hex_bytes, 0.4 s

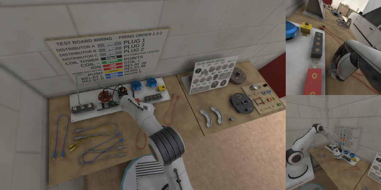R 134 982 346, 5 98 19, 99 -2 -14, 4, tips 24 48 155, 26 85 157, 9 62 105, -14 57 94, -30 56 85. Base. Camera 989, 10 89 44, 99 -11 0

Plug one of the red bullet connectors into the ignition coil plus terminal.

80180081B800800800F7E800800800800800800800800800800800800800800800800800800
